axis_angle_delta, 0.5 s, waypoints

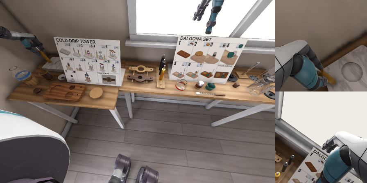R 781 -77 382, -1 1 -100, 94 34 0, 119, tips 21 -14 152, 30 130 154, 6 130 155. L 563 964 133, 0 -1 -100, -97 -23 0, 9, tips 21 -37 153, 24 -77 155, 9 -56 79. Base. Camera 219 26 555, 52 19 -83, 35 -94 0

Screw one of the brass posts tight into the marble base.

right position: 0.0 -0.1 0.0; thumb: 0.0 0.0 0.0; middle: 0.0 0.0 0.0
left position: -0.2 0.1 0.1; rotation: 0.01 -0.01 1.00 38.4; gripper: 1.8; thumb: 0.0 0.6 -0.1; index: -0.1 -0.7 0.0; middle: 0.0 0.0 0.2
base: 0.0 0.0 0.0
